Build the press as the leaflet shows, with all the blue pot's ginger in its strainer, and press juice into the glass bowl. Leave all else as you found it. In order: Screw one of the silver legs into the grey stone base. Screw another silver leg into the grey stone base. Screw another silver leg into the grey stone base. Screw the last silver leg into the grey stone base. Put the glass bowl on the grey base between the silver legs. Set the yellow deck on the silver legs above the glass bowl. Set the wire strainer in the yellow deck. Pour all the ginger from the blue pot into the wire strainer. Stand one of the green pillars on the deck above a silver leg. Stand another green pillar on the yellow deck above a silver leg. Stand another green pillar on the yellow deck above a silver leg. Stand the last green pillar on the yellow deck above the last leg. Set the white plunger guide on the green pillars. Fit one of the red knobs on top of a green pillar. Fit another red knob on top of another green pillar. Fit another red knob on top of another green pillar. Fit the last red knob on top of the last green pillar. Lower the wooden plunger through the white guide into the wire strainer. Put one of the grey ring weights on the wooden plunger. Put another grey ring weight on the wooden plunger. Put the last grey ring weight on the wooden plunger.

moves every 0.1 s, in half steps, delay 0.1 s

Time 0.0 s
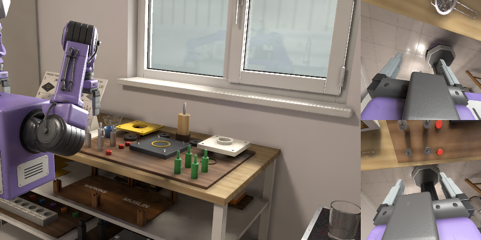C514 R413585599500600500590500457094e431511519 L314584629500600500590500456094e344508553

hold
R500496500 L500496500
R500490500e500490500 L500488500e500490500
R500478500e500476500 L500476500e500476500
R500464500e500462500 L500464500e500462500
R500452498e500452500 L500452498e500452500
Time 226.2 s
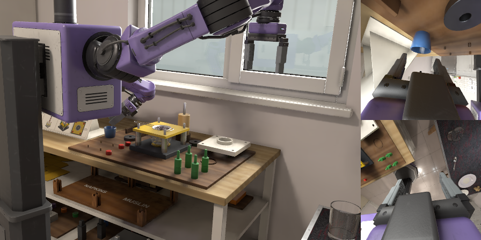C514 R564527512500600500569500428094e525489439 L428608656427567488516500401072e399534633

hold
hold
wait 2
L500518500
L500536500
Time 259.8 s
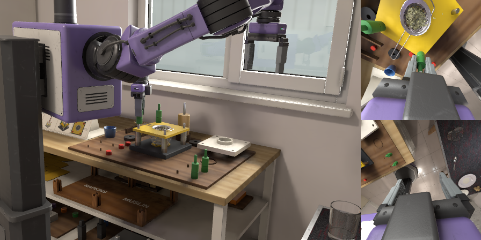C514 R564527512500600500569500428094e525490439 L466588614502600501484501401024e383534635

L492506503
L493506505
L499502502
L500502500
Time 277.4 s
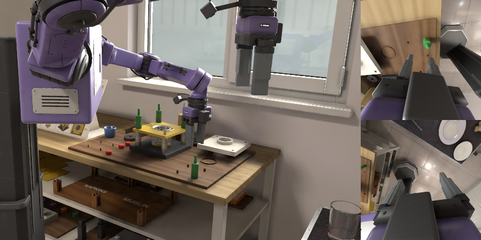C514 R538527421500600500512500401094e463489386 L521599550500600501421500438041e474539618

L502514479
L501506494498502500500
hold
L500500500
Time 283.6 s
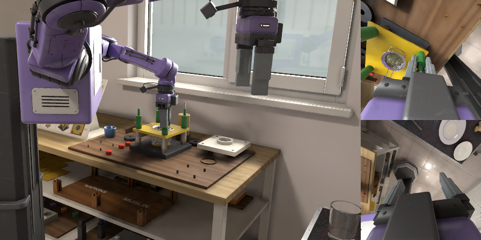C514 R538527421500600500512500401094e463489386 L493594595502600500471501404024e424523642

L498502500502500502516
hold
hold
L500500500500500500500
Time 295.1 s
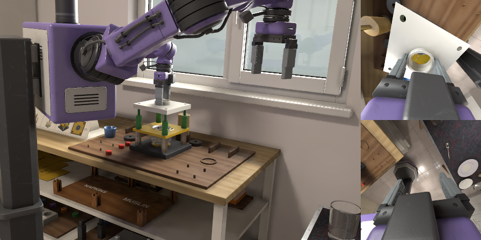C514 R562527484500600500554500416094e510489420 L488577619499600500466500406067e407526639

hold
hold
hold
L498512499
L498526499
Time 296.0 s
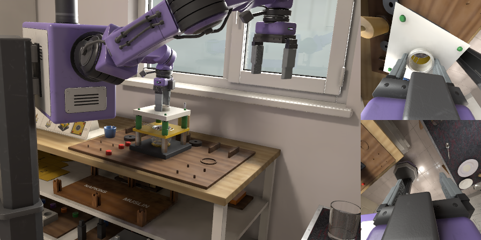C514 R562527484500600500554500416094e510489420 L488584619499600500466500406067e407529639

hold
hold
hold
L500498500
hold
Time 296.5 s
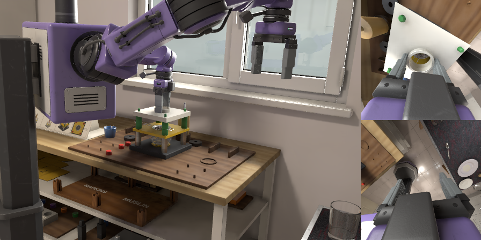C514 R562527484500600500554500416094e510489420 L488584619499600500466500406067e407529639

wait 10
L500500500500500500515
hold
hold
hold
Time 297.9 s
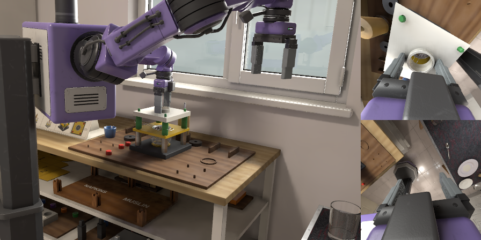C514 R562527484500600500554500416094e510489420 L489584619499600500466500406082e407529639

L498498499
L498484499
L497466497
L474452487501492502500
L445450475500486506500
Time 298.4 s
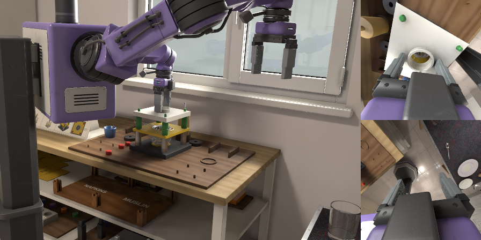C514 R562527484500600500554500416094e510489420 L488581619499600500466500406082e407527639

L411464462502478509500e444476508
L387482451501472511460e430482506
L372496443503468513460e422484504
L368504442503468513465e417484501
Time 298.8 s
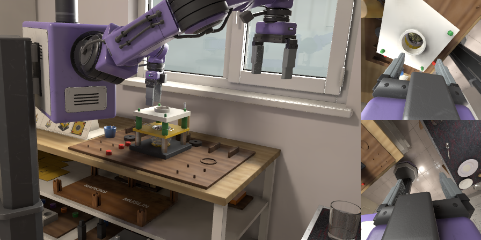C514 R562527484500600500554500416094e510489420 L474575613495600501478500402059e396523640

L376524444501470513500e425496494
L389548450501472513500
L408582457499476510500
L426606466500480508500
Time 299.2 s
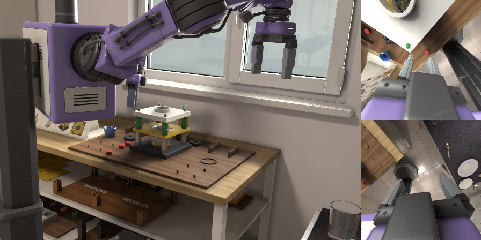C514 R562527483500600500554500416094e510489420 L454580604489599501495500400039e384523640

L439620473498484506500
L447626475498488506500
L450624476499488504500e486538492
L452618477501488504500e489540493
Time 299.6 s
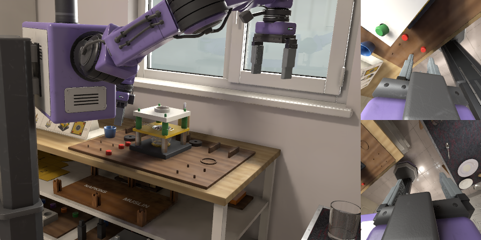C514 R562527484500600500554500416094e510489420 L444600599485599499504500400039e380529638

L460600481
L467576485499494502500
L480548490
hold
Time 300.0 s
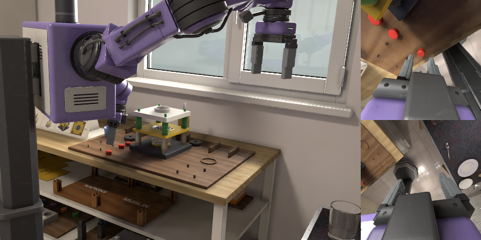C514 R562527484500600500554500416094e510489420 L438616596483599499509500400039e379533638

L498508499500498500500
hold
L500500500
hold
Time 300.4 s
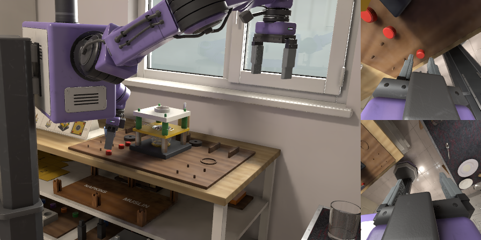C514 R562527484500600500554500416094e510489420 L437618596483598498510500401039e379534637

hold
L499512502
L499524504
L499536504
L499536502
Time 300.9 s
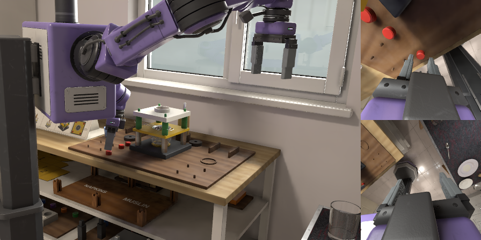C514 R562527484500600500554500416094e510489420 L437619596483598498510500401039e380534637

L502526501
hold
hold
L498500499500500500461
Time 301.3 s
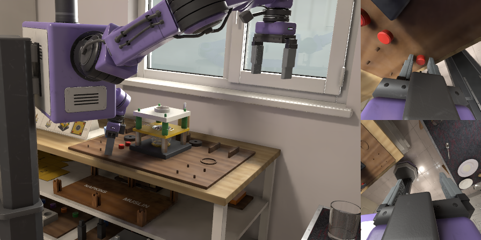C514 R562527484500600500554500416094e510489420 L437624596483598498510500401039e381536637

hold
hold
L500500500
hold
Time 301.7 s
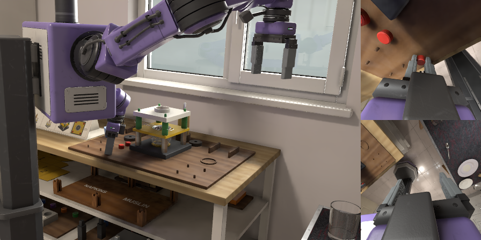C514 R562527484500600500554500416094e510489420 L437624596483598498510500401023e381536637

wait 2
L502480501
L505458503
L516428510500502500500
L528408520
L541392525500502500500e500468506
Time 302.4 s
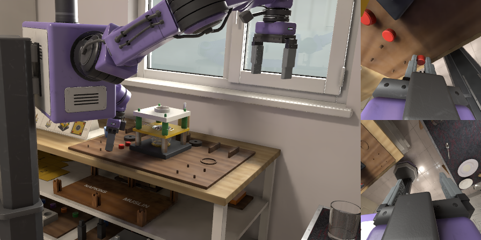C514 R562527484500600500554500416094e510489420 L438617597483599498510500400023e380532638

L548384531500502500500e509472505
L553380535
L554380537500504500500
L556382538
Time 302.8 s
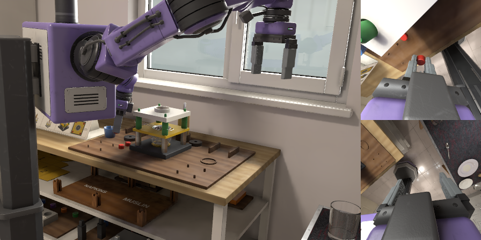C514 R562527484500600500554500416094e510489420 L446598602483599499509500400023e381527639

L560386539
L567396543499502502500
L571408546499504502500e554476506
L565428542
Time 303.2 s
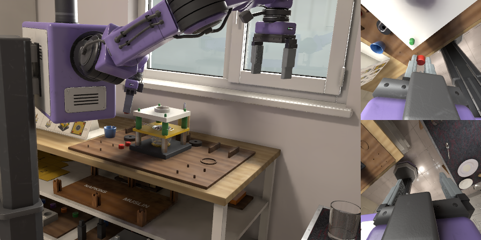C514 R562527484500600500554500416094e510489420 L456579609483598499507500400023e389521640

L551448532
L532470521
hold
hold
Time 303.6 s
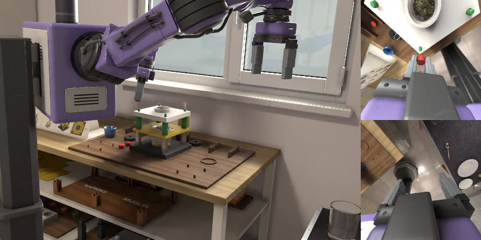C514 R562528484500600500554500416094e510489420 L464571614482598499506500400023e394519640

hold
hold
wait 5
L500502500
hold
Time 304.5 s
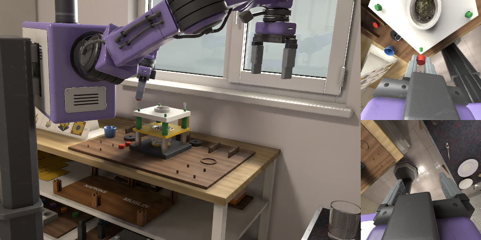C514 R562527484500600500554500416094e510489420 L464571615482598499506500400023e394519640

hold
hold
L499518502501502498500
L499536502
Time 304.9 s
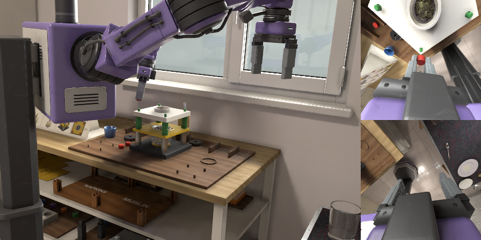C514 R562527484500600500554500416094e510489420 L465572615483598499506500400023e394520640

L499548502
L499548502
L499542502
L500534500
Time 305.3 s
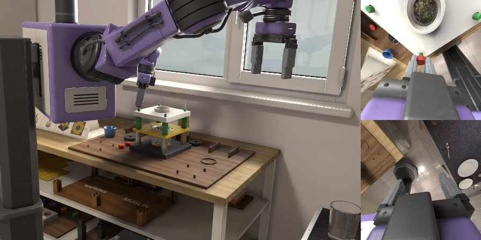C514 R562527484500600500554500416094e510489420 L464579615483599499505500400023e394522640

L500530500
L500526500
L500524500
L499528502e501520498
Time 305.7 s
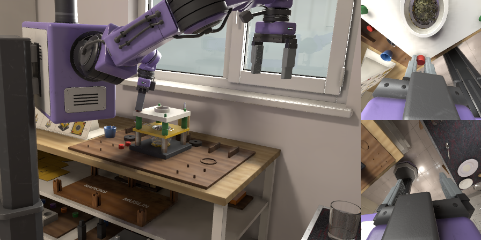C514 R562527483500600500554500416094e510489420 L465582615483599499505500400023e394523640

Le501520498
L499526502
L499510502
L499498502
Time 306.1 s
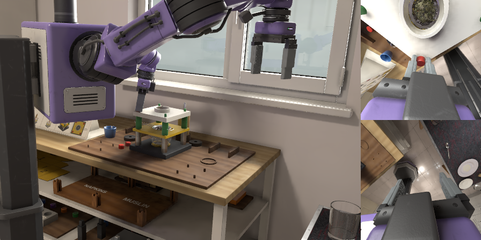C514 R562527483500600500554500416094e510489420 L465583615484599500505500400023e394525640

L499494502
hold
hold
L500494500502500501500
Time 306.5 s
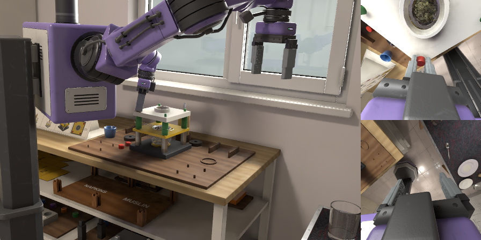C514 R562527484500600500554500416094e510489420 L465583615483599499505500400023e394525640

L500496500
hold
hold
L500498500500500500515
hold
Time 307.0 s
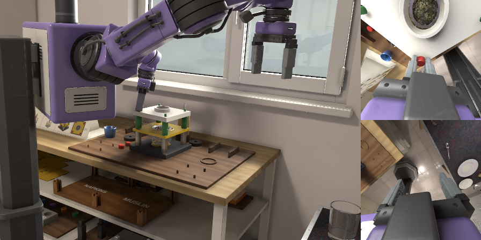C514 R562527484500600500554500416094e510489420 L465583615483599499505500400023e394524640

hold
hold
L498490499
L498472501
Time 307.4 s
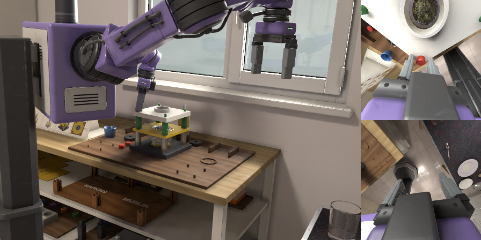C514 R562527484500600500554500416094e510489420 L465582615483599499505500400038e394524640

L483460502502492492500
L455458505504478476500
L432482505506466462500
L419520507508458455500
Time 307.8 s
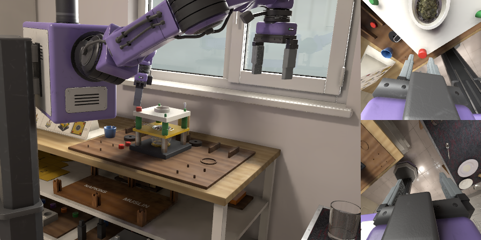C514 R563528484500600500554500416094e510489420 L459576616493600500515501401038e382522639

L428562508506464460500
L451596506505476472500
L475616502504488485500
L487626501502492492500
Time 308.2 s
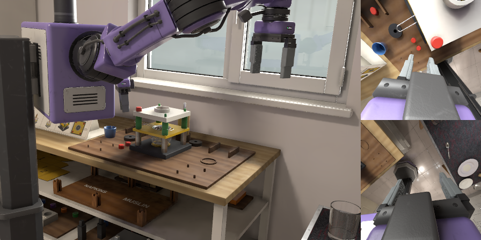C514 R562527484500600500554500416094e510489420 L449590617512599504531500405038e363522633

L489628501502494494500
L487624503502494494500
L485610500503496495500
L489588501503496495500
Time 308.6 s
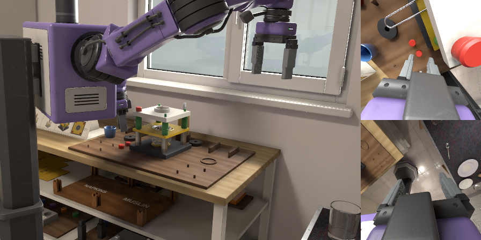C514 R562527484500600500554500416094e510489420 L448610617515599505535500406038e364525634

L494560500
L498534499
hold
L498504499
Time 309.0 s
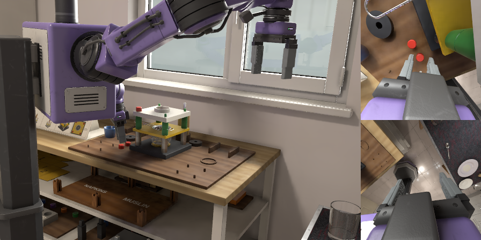C514 R562527484500600500554500416094e510489420 L447618617516598506536500407038e366527634

hold
hold
hold
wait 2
L501512502
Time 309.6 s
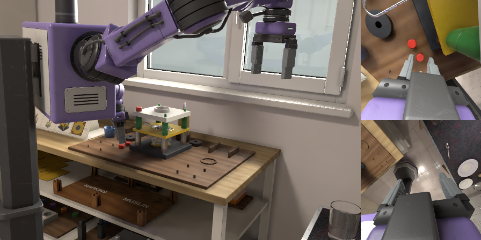C514 R562527484500600500554500416094e510489420 L447618617516598506536500407038e366527634

L503526503
L503536503498500499500
L502536501
L499524502
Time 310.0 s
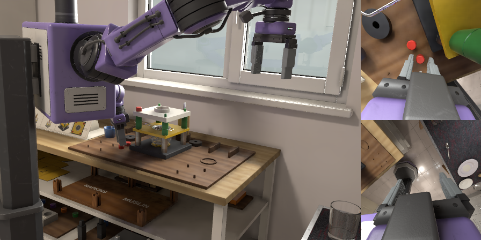C514 R562527484500600500554500416094e510489420 L447622617516599506536500407038e368528635

hold
L500504500
L500502500500500500462
hold
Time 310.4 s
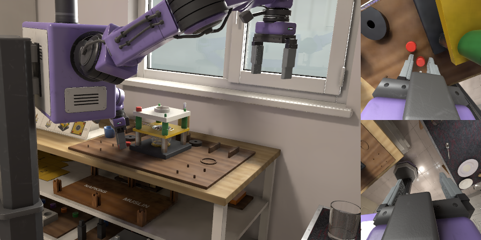C514 R562527484500600500554500416094e510489420 L447624617516598506536499407038e369529635

L500500500
hold
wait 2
L500480500
L500456500
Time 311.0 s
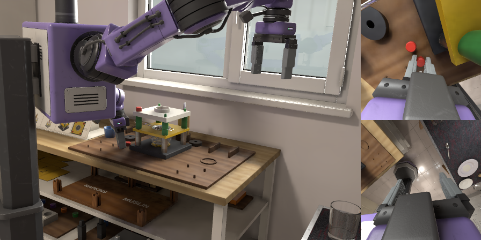C514 R562527484500600500554500416094e510489420 L447624617516599506536499407023e368528635

L503424503
L507398504
L509380505
L511370507
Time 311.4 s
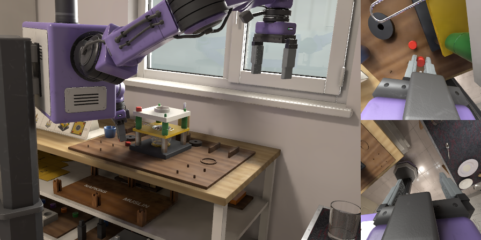C514 R562527484500600500554500416094e510489420 L448612618517598506536499407023e363524633

L512366507
L514364510500502500500
L521368514
L533378523
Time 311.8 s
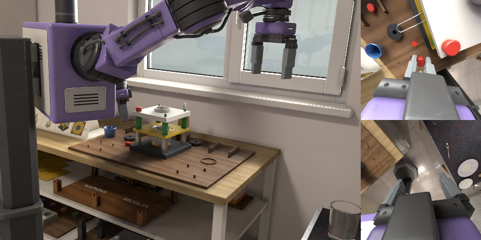C514 R562527484500600500554500416094e510489420 L450589619517598506535500406023e359521631

L560408541500502500500
Re500500500 L586440558500504500500e581504536
L606466570
L613480574500504500500
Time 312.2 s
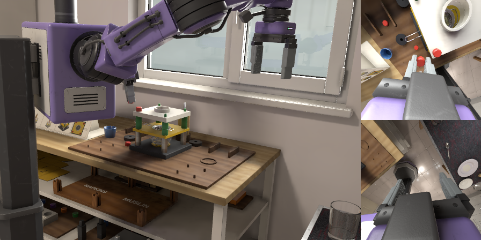C514 R562527483500600500554500416094e510489420 L460575626516598506534500406023e370521636

L611484573500504500500
L604486569
L586490558502504499500
L566492547
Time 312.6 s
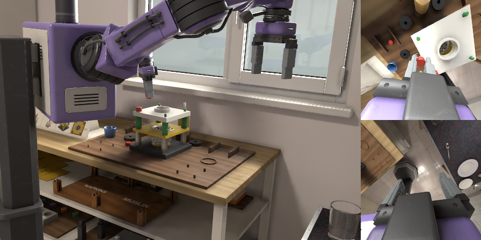C514 R562527484500600500554500416094e510489420 L478572638516599504532499405023e387522640

L540496529
hold
hold
hold
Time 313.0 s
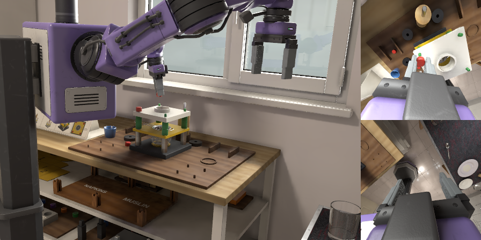C514 R562527484500600500554500416094e510489420 L485571643516599505531500405023e392522640

hold
hold
hold
L502520501498500499500
L501538502e498516499
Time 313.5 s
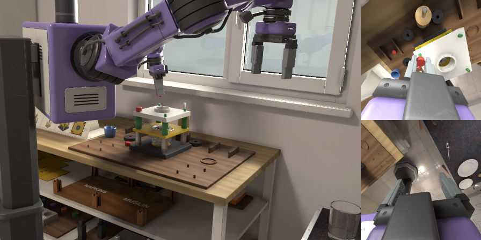C514 R562527484500600500554500416094e510489420 L485572643517598505531500405023e392522640

L501550502e502524499
L500548500e502522499
L500542500
L498536499
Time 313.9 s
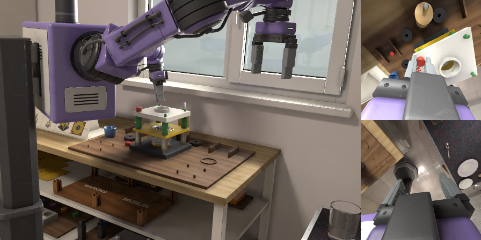C514 R562527484500600500554500416094e510489420 L485580643517599504531499405023e392525640

L500528500
L500526500
L500524500
L500530500
